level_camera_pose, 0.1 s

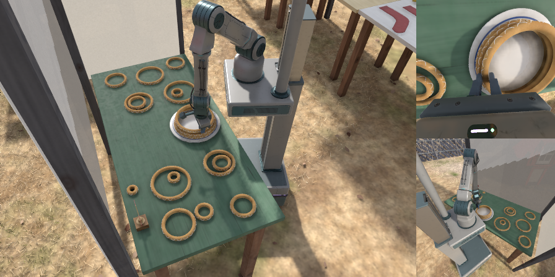R -36 1148 1082, 0 99 17, -37 -16 92, 16. Base. Camera 1207, 0 75 66, 100 0 0
R491787521500599517463484592016 B500500500

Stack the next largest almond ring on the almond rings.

R491788521499599517463484591012
